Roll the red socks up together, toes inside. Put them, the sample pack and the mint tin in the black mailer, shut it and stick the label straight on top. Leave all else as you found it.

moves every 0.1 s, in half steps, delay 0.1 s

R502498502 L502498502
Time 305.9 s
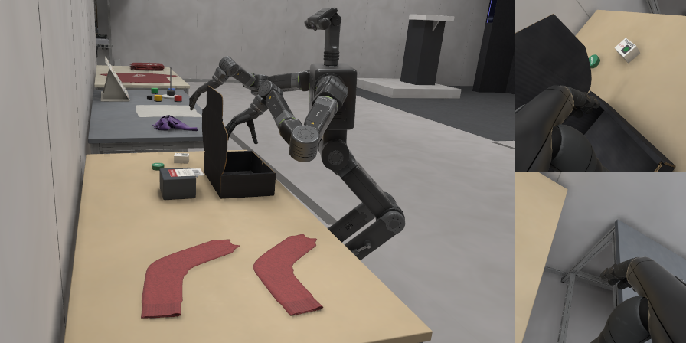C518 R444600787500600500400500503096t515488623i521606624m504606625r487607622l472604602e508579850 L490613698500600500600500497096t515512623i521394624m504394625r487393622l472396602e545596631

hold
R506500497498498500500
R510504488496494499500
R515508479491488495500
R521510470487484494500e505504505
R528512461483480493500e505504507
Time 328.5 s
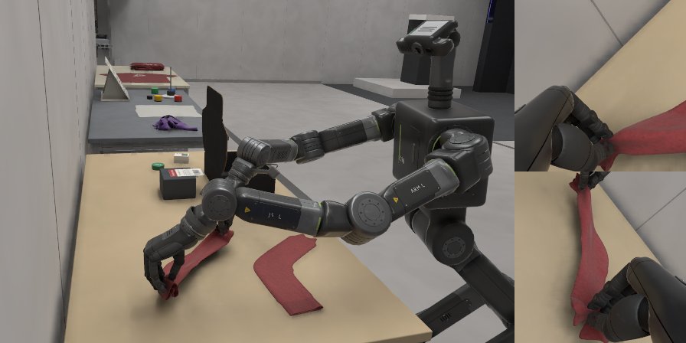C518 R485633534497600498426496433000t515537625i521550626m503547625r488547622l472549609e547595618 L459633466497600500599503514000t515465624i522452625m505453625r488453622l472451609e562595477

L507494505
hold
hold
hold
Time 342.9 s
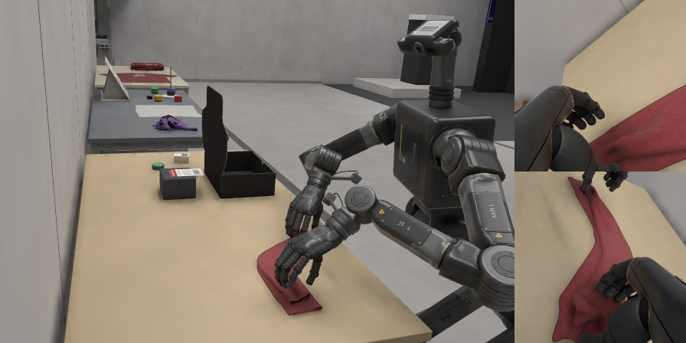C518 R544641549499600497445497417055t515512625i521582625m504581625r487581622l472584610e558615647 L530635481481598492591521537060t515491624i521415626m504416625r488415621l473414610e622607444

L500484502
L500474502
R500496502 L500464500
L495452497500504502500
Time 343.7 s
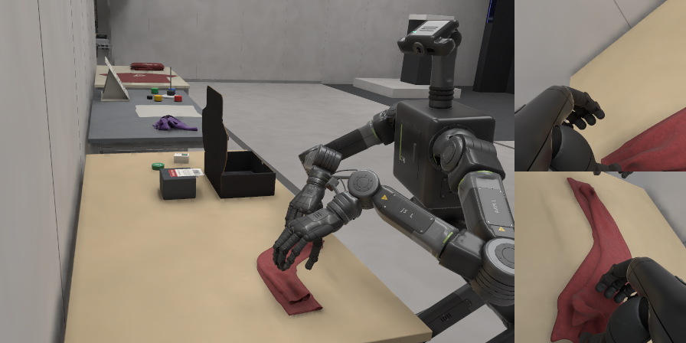C518 R544640549499600497445497417055t515512625i521582625m504581625r487581622l472584610e558615647 L527622479475597493592526529060t515491624i521415626m504416625r488415621l473414610e622599440

L452434467496536523500
R501494504 L462448476495530519500
R500496502 L473464482496522515500
L487480492
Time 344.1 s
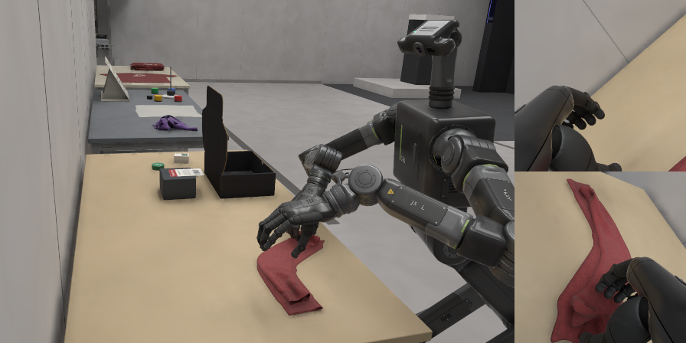C518 R544640549499600497445497417055t515512625i521582625m504581625r487581622l472584610e558615647 L519612474463593496592537510060t515491624i521415626m504416625r488415621l473414610e625591437

hold
hold
hold
R502504502500502500500t500504500i500497500m500497500r500497500l500499500
R502512502500504500500t500506500i500495500m500495500r500495500l500497500
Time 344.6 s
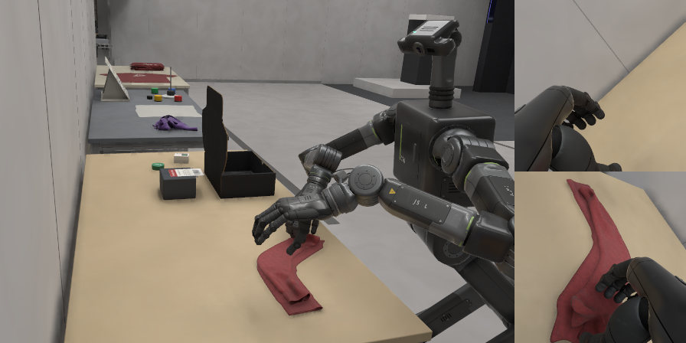C518 R544640549499600497445497417055t515512625i521582625m504581625r487581622l472584610e558615647 L517609472460592498591540505060t515491624i521415626m504416625r488415621l473414610e626588437

R505520503500506500500i500495500m500495500r500495500l500497500
R505522503498508500500t500505500i500495500m500495500r500495500l500497500
Rt500504500i500495500m500495500r500495500l500497500
R502506502500504500500t500504500i500495500m500495500r500495500l500497500
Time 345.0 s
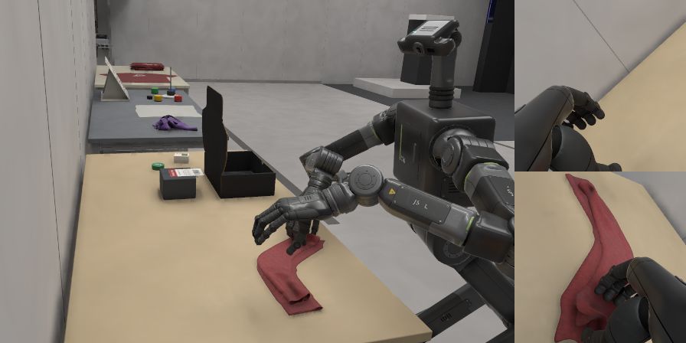C518 R544643549499600497442497419043t515518625i521576625m504575625r487576622l472580610e559617647 L517610472460592498591540505060t515491624i521415626m504416625r488415621l473414610e626588437

Rt500505500i500495500m500495500r500495500l500497500
Rt500505500i500495500m500495500r500495500l500497500 L498498502
Rt501505500i500495500m500495500r500495500l500497500
Rt501505500i500495500m500495500r500495500l500496500
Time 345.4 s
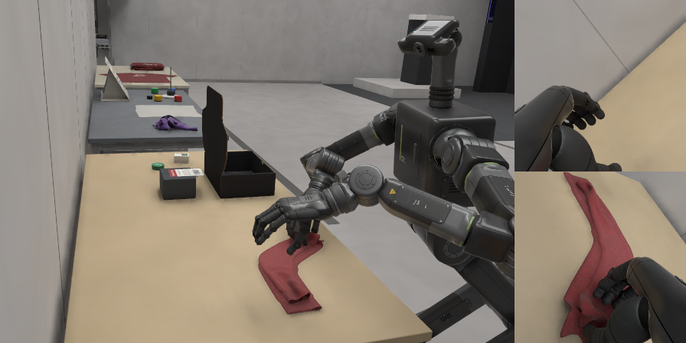C518 R544643549499600497440497420033t514522625i521570625m504569625r487569622l472576610e559617647 L517609472460592498591540505060t515491624i521415626m504416625r488415621l473414610e626589437

Rt500505500i500495500m500495500r500495500l500496500
Rt500505500i500495500m500495500r500495500l500496500
Rt500506500i500495500m500495500r500495500l500496500
Rt500506500i500495500m500495500r500495500l500495500
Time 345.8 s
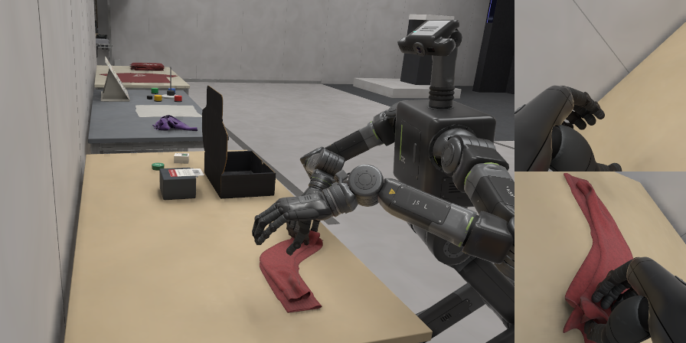C518 R544643549498600497440497420020t515528625i521563625m504562625r487562622l472571610e559617647 L517609473460592498591540505060t515491624i521415626m504416625r488415621l473414610e626589437

Rt500505500i500495500m500495500r500495500l500495500
Rt500506500i500495500m500495500r500495500l500494500
Rt500506500i500494500m500495500r500495500l500494500
Rt500506500i500494500m500495500r500494500l500494500
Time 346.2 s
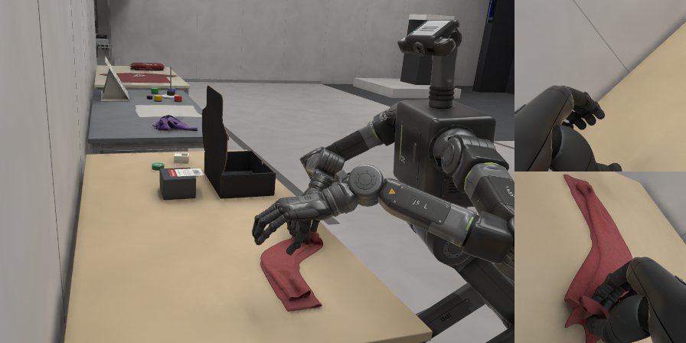C518 R544643549498600497440497420010t515533625i521558626m504558625r487557622l472565610e559617647 L517609473460592498591540505060t515491624i521415626m504416625r488415621l473414610e626589437

Rt500507500i500494500m500495500r500494500l500494500
R498502500504500497500t500508499i500493499m500494500r500494500l501494500
R493488493514500490500t500505499i500492498m500494499l501494500e472474468
R485474480525500482500t500511497m500497498l500492499
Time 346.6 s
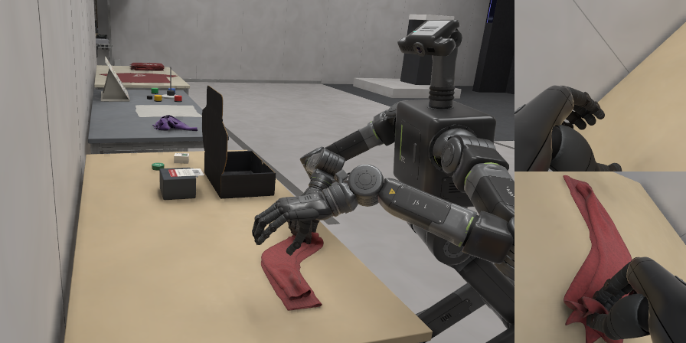C518 R544643549499600497440497420003t515536626i521553627m504554626r487550622l472558610e559617646 L517609473460592498591540505060t515491624i521415626m504416625r488415621l473414610e626589437

R473460462536500474500t502524492i498488496m501494497l500493499
R465458447542498471500t503534486i498483493m501492496
R461470437543498469500t504537483i498481491m501491495e463420362
R461486435543498469500e476410364
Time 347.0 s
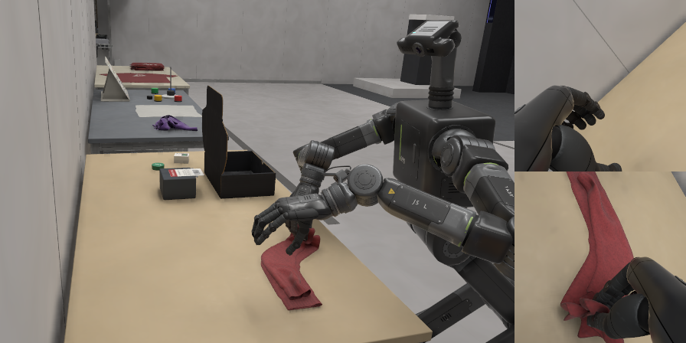C518 R540638543514597518442523422000t514537626i519552626m504552626r487548622l472549609e550607630 L516609472460592498591540505060t515491624i521415626m504416625r488415621l473414610e626589437

R467502447534500474500e489418386
R474510466525502482500e498438417
R485508484513502492500e503468455
Re501488482
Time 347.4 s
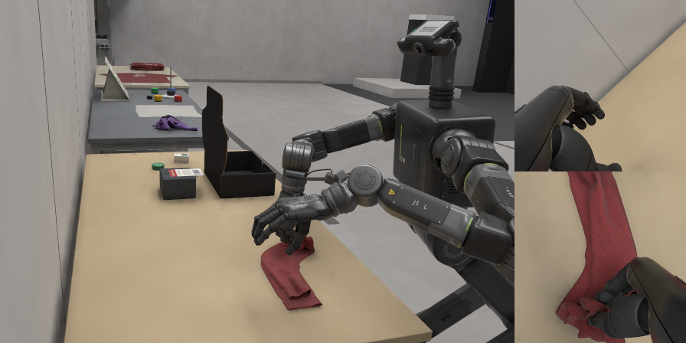C518 R534637534531586541449551431000t514537626i520552626m504552625r487548622l472549609e547592608 L516610472460592498591540505060t515491624i521415626m504416625r488415621l473414610e626589437

R500498502
hold
hold
hold
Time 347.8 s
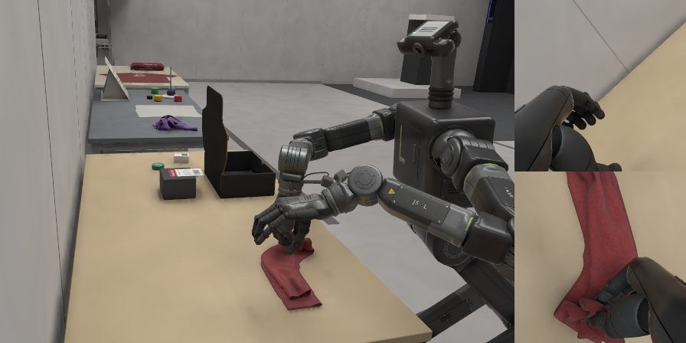C518 R534637533532585543450553432000t514537626i520552626m504552625r487548622l472549609e547590606 L516609473460592498591540505060t515491624i521415626m504416625r488415621l473414610e626589437

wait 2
Rt504531487i499484494m500494497r500502500l499503501
R502496502t502510495i501501499m500508500r499511501l497511502e499490496
Rt502484499i503521501m500520501r498529502l498523502e497486496
Rt503479499i504525499m501525500r499530501l501529499
Rt501473500i502523498r501519499
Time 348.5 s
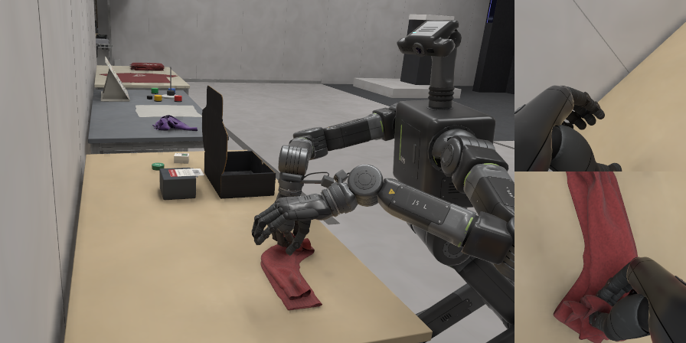C518 R534637533531585543449553432006t514538624i520558626m504560626r486560623l470560611e547589606 L516609472460592498591540505060t515491624i521415626m504416625r488415621l473414610e626589437

Rt500486500i500511499m500510499r502507498l503509499
Ri500503500l501503500
hold
Rt500501500
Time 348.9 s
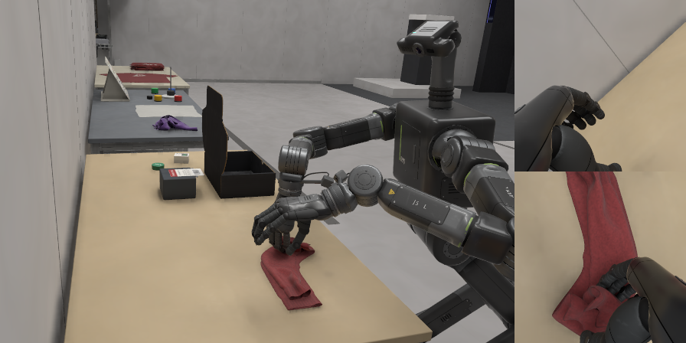C518 R534637533532585543450553432051t515513624i521579625m504579625r488579622l472581610e547589606 L516610472460592498591540505060t515491624i521415626m504416625r488415621l473414610e626589437

R500498502t500501500
R500496500
R500494500e499490494
R500492498e497482494
R500490498e497478494
